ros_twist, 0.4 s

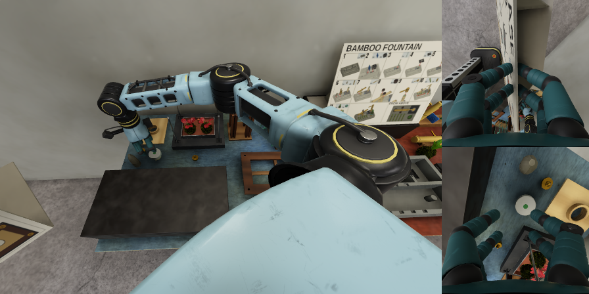R 542 -62 128, 1 0 -100, 97 -25 1, 42, tips 19 -29 131, 19 29 131, -19 29 131, -19 -29 131. L 438 415 517, 0 1 -100, 100 0 0, 0, tips 19 4 130, 19 -10 130, -19 -9 130, -19 5 130. Base. Head -41 57. Camera 101 -51 640, 42 -35 -84, -65 -76 0

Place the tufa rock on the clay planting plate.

right_twist: {linear: {x: 0.008, y: 0.012, z: -0.003}, angular: {x: -0.01, y: 0.01, z: 0.00}}
right_gripper: {position: 0.042}
right_thumb: {thumb_x: 0.000, thumb_y: 0.000, thumb_z: 0.000}
right_index: {index_x: 0.000, index_y: 0.000, index_z: 0.000}
right_middle: {middle_x: 0.000, middle_y: 0.000, middle_z: 0.000}
right_ring: {ring_x: 0.000, ring_y: 0.000, ring_z: 0.000}
left_twist: {linear: {x: 0.010, y: 0.016, z: -0.007}, angular: {x: -0.01, y: 0.01, z: 0.00}}
left_gripper: {position: 0.000}
left_thumb: {thumb_x: 0.000, thumb_y: 0.000, thumb_z: 0.000}
left_index: {index_x: 0.000, index_y: 0.000, index_z: 0.000}
left_middle: {middle_x: 0.000, middle_y: 0.000, middle_z: 0.000}
left_ring: {ring_x: 0.000, ring_y: 0.000, ring_z: 0.000}
cmd_vel: {linear: {x: 0.106, y: 0.131}, angular: {z: 0.000}}
head: {pan: 0.00, tilt: 0.00}
